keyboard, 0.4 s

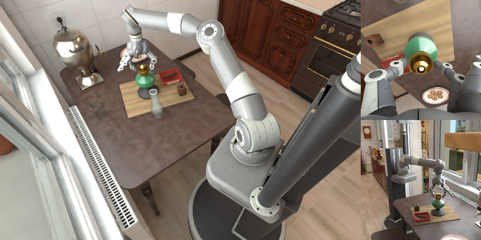R -241 715 951, -1 100 0, -100 -1 2, 65, tips 0 -46 175, 30 125 157, 0 43 178, -30 125 157. Base. Camera 1656, -4 78 63, 100 5 0

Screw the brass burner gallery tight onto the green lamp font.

> s1 q43
